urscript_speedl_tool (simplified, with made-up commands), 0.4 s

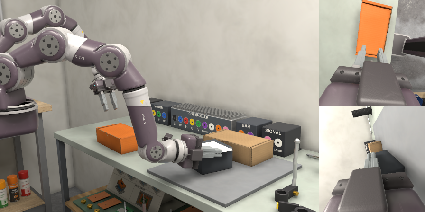R 165 372 1041, 89 20 40, -18 98 -8, 0. L -223 312 1497, 27 88 -38, -82 0 -57, 36. Base. Camera 464, -1 21 98, 100 3 0

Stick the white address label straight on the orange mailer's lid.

right: speedl(in_tool([0.014, -0.108, -0.027, 0.00, 0.00, 0.00]), a=5)
right: rq_move(255)
left: speedl(in_tool([0.000, 0.000, 0.000, 0.00, 0.00, 0.00]), a=5)
left: rq_move(158)
set_base([0.000, 0.000, 0.000])
